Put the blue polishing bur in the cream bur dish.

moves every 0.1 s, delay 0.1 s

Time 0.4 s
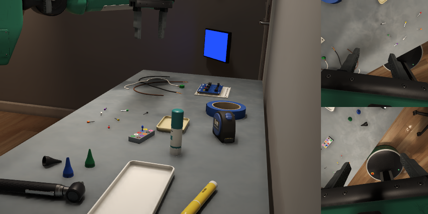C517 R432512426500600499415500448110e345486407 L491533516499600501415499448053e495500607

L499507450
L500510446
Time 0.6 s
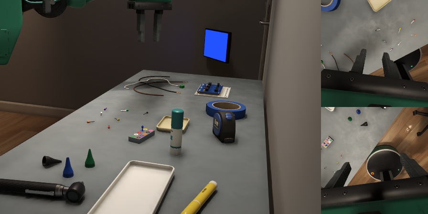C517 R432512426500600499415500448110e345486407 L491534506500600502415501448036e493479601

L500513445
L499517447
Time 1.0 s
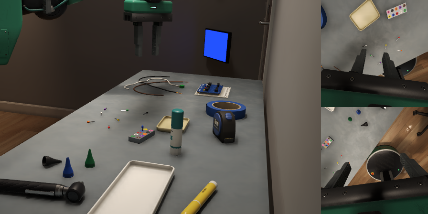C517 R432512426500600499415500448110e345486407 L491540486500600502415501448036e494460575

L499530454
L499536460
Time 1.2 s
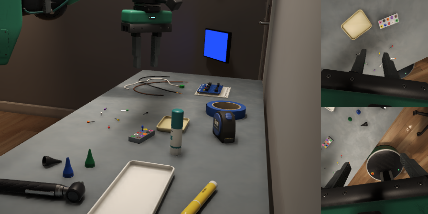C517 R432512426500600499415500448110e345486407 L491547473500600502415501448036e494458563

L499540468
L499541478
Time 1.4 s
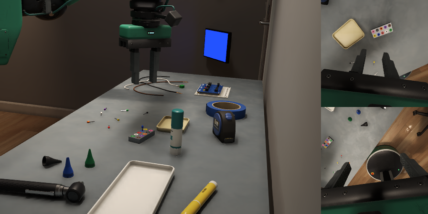C517 R432512426500600499415500448110e345486407 L491555465500600502415501448036e494459551

L499536488
L499528494
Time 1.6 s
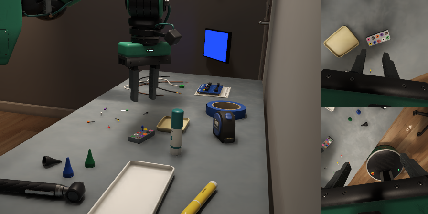C517 R432512426500600499415500448110e345486407 L491564461500600502415501448036e495462543

L499517498
L499507500
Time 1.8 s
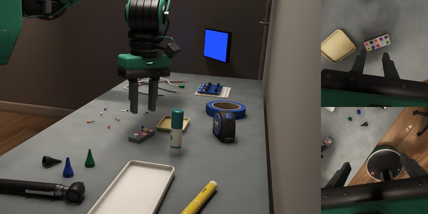C517 R432512426500600499415500448110e345486407 L491570460500600501415500448036e495465540

hold
hold
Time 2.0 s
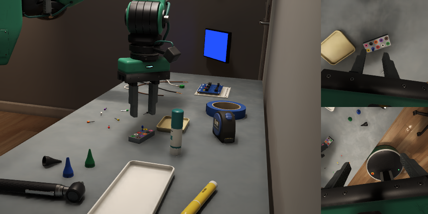C517 R432512426500600499415500448110e345486407 L491571460500600501415500448036e496466539

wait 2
L498498501
hold
L498498501
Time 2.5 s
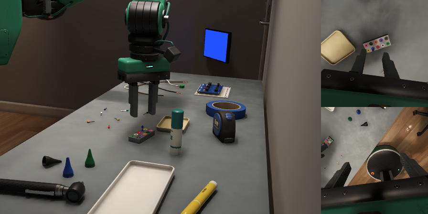C517 R432512426500600500415500448110e345486407 L491571460500600501415500448036e496466539

hold
hold
L499508502499500500482
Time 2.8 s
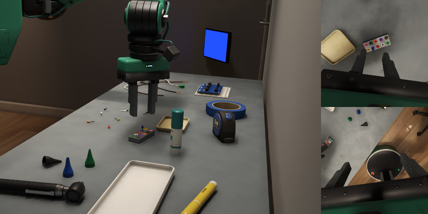C517 R432512426500600500415500448110e345486407 L491570461500600501415500448036e496465539

L499517504
L500520504
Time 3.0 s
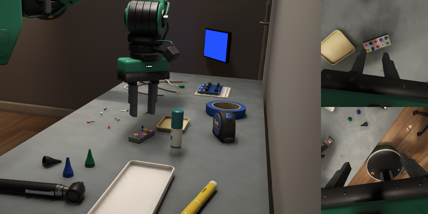C517 R432512426500600500415500448110e345486407 L491571461500600500415500448028e496466539

L499517502
L499511501
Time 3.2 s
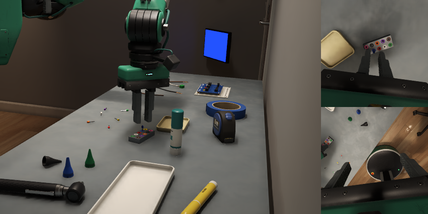C517 R432512426500600500415500448110e345486407 L491575462500600500415500448018e497468539

L498507500
hold
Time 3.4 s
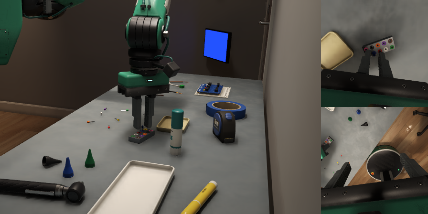C517 R433512426500600500415500448110e345486407 L491579462500600500415500448018e497469538

L499500500
L499499501500500499482
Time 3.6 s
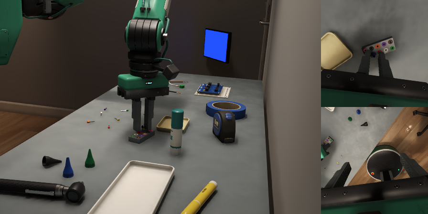C517 R432512426500600500415500448110e345486407 L491580462500600500415500448018e497470537

L499499501
hold
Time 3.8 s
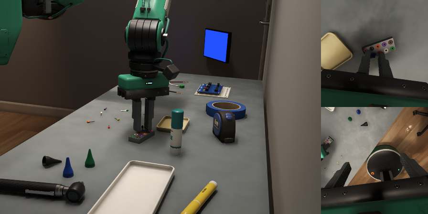C517 R432512426500600500415500448110e345486407 L491580462500600500415500448010e497470537

hold
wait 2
L499495500
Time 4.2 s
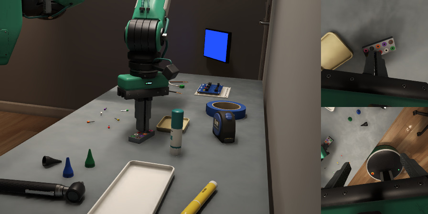C517 R432512426500600500415500448110e345486407 L491580462500600500415500448003e497469537

L499491500
L498487500
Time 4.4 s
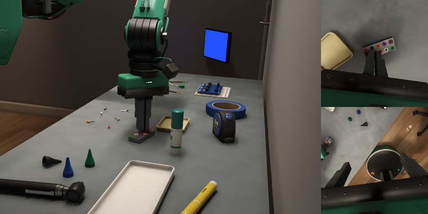C517 R432512426500600500415500448110e345486407 L491579462500600500415500448003e497469537

L500485502
L506483507497500498500
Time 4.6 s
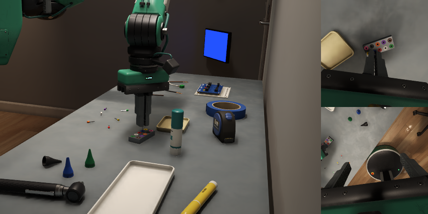C517 R432512426500600500415500448110e345486407 L491577462500600500415500448003e496468538

L514483514493500495500
L525489526489500493500
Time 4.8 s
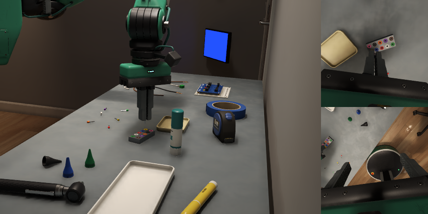C517 R432512426500600500415500448110e345486407 L493573463502600497415500448003e497467541

L532496533486500492500
L531503532487500492500e507519558
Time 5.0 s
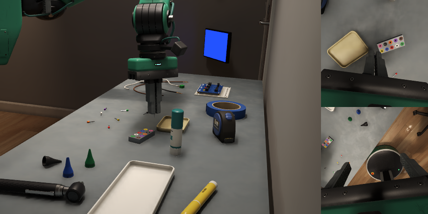C517 R432512426500600500415500448110e346486407 L498571467506599490415500448003e498466552

L526508526489500492500e505521547
L517511517492500494500e503517529
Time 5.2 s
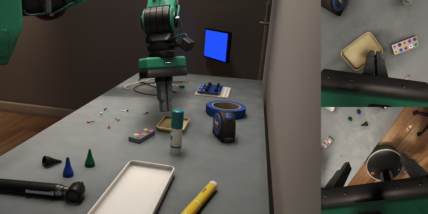C517 R432512427500600499415500448110e345486407 L506573476513597478415499448003e499470565

L509510509495500496500e502511514
L503506504497500498500e501506504
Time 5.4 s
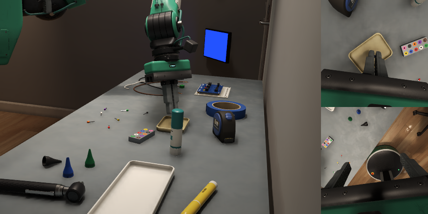C517 R432512426500600499415500448110e345486407 L509575478516595473415500448003e500474572

L500502502
hold
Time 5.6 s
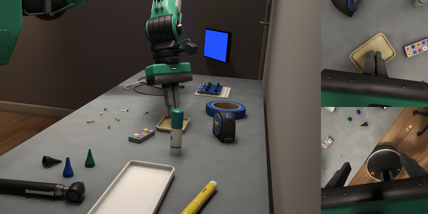C517 R432512426500600500415500448110e345486407 L510577479517594471415500448003e500475574

hold
L499503501
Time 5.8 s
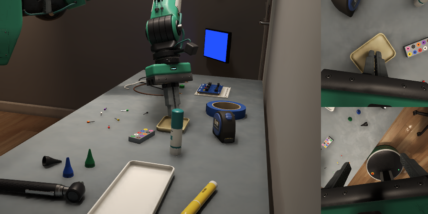C517 R432512426500600500415500448110e345486407 L510577479517594471415499448003e500475574

L499508501
L499508501
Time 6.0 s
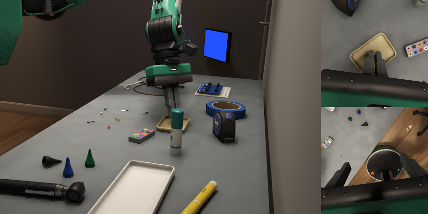C517 R432512426500600500415500448110e345486407 L510578479517594471415499448003e500475574

L498505500
hold
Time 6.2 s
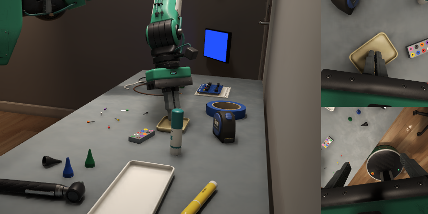C517 R432512426500600500415500448110e345486407 L510580479517594471415499448003e501476573

hold
hold
L499499501500500500519
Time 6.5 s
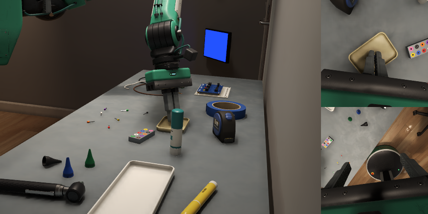C517 R432512426500600500415500448110e345486407 L510580479517594471415500448003e501476573

hold
hold
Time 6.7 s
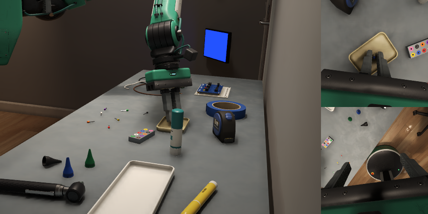C517 R432512426500600500415500448110e345486407 L510580479517594471415499448011e501476573

hold
L499491501
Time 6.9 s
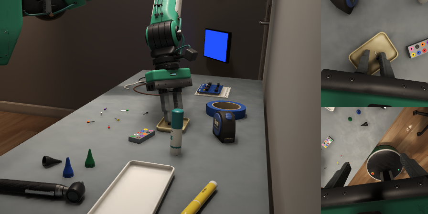C517 R432512426500600500415500448110e345486407 L510580479517594471415499448022e501476573

L498479502
L496465504500500499538
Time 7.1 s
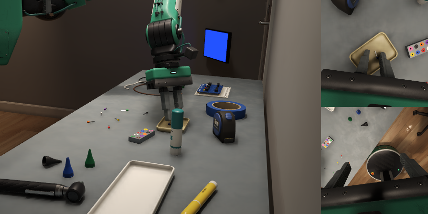C517 R432512426500600500415500448110e345486407 L510579480517594471415499448022e501476574

L494453508
L492450511
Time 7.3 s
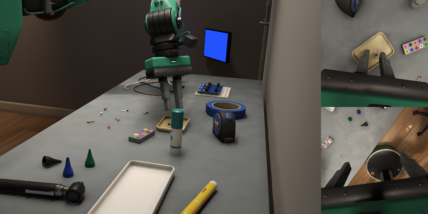C517 R432512426500600500415500448110e345486407 L510573480517594471415500448022e499474577

L492455512
L494468509
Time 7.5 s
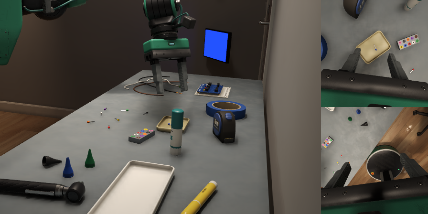C517 R432512426500600500415500448110e345486407 L508560483518594471414500448060e497473584

L496485504
L498497501
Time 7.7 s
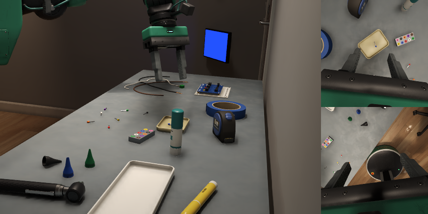C517 R432512427500600500415500448110e345486407 L507554484517594471414500448060e496473589

hold
hold
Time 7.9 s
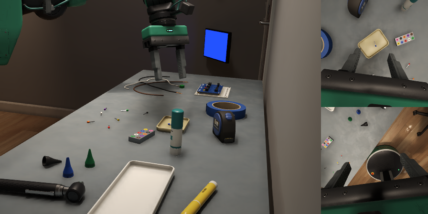C517 R432512426500600500415500448110e345486407 L507554484517594471414500448060e496473589

hold
hold
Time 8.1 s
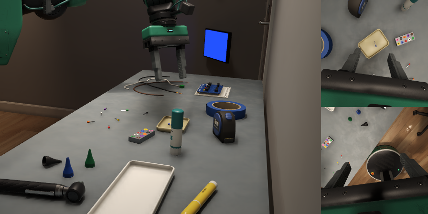C517 R432512426500600500415500448110e345486407 L507554484517594471415500448060e496473589

hold
hold
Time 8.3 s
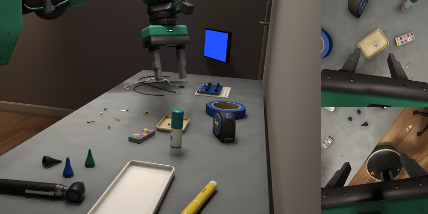C517 R432512426500600500415500448110e345486407 L507554484517594471415500448060e496473589

hold
hold
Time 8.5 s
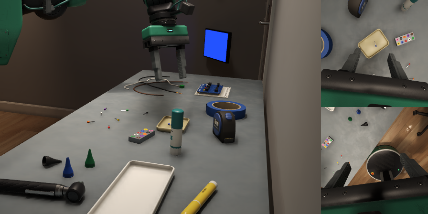C517 R432512426500600500415500448110e345486407 L507554484517594471415500448060e496473589

hold
hold
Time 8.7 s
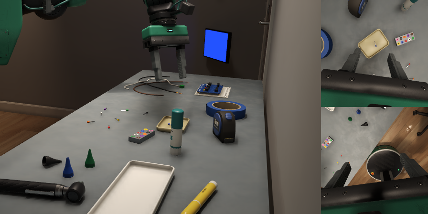C517 R432512426500600500415500448110e345486407 L507554484517594471415500448060e496473589

hold
hold
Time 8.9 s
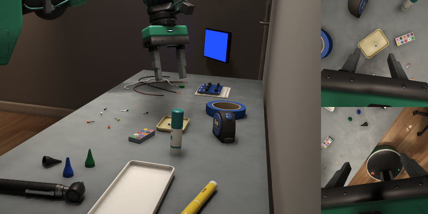C517 R432512426500600500415500448110e345486407 L507554484517594471415500448060e496473589

done
